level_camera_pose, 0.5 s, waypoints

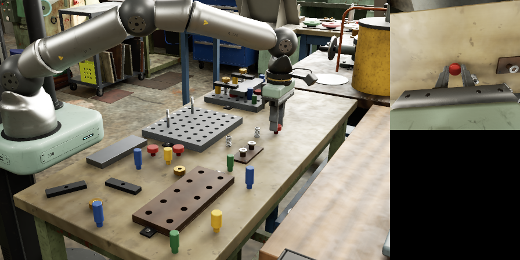R 215 456 1062, 0 100 0, -55 0 -83, 27. Base. Camera 483, -1 40 91, 100 2 0
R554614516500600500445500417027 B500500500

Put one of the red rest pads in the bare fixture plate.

R547604516500600500445500417017
